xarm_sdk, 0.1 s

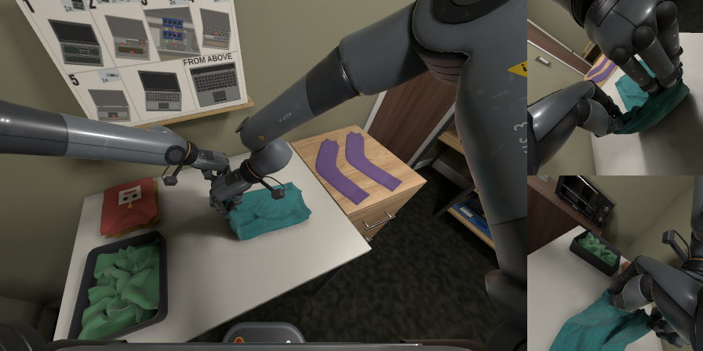R 421 107 159, -3 17 -99, -24 96 17, 0, tips 13 38 124, 24 49 124, 6 52 126, -13 48 121. L 536 141 153, 15 1 -99, -28 96 -3, 0, tips 16 -38 124, 24 -54 126, 6 -52 125, -13 -47 121. Base. Head 0 49. Camera 128 1 640, 66 0 -75, 0 -100 0
right.set_servo_cartesian([420.9, 107.1, 158.6, 170.2, 0.8, -166.1])
right.set_gripper_position(0)
right.move_thumb(13.0, 37.9, 123.7)
right.move_index(23.6, 49.0, 124.5)
right.move_middle(5.6, 52.3, 126.0)
right.move_ring(-12.6, 47.7, 120.5)
left.set_servo_cartesian([536.1, 141.4, 152.8, -178.1, 8.2, -163.2])
left.set_gripper_position(0)
left.move_thumb(16.5, -37.8, 124.0)
left.move_index(24.1, -53.9, 125.7)
left.move_middle(5.6, -51.9, 125.4)
left.move_ring(-12.6, -47.3, 121.3)
base.move(0.0, 0.0, 0.0)
head.move(0.0, 48.7)

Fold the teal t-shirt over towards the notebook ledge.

right.set_servo_cartesian([427.1, 86.1, 168.4, 170.5, 0.7, -166.0])
right.move_thumb(21.5, 75.2, 104.8)
right.move_index(21.8, 27.3, 113.2)
right.move_middle(5.6, 38.9, 118.8)
right.move_ring(-12.2, 48.4, 120.5)
left.set_servo_cartesian([541.4, 119.5, 162.7, -177.9, 8.7, -163.2])
left.move_thumb(21.6, -74.4, 104.5)
left.move_index(22.1, -29.7, 113.7)
left.move_middle(5.6, -38.6, 118.4)
left.move_ring(-12.1, -47.3, 121.3)
